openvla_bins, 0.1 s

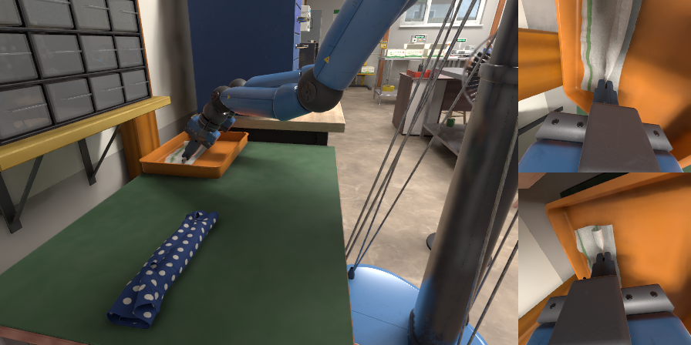R -196 -128 1098, -58 69 43, 79 60 10, 2. L -230 -58 942, -58 69 43, 79 60 10, 2. Base. Camera 1129, -1 -91 -41

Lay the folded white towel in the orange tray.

129 129 129 128 128 128 10 129 129 129 129 129 126 14 128 128 128
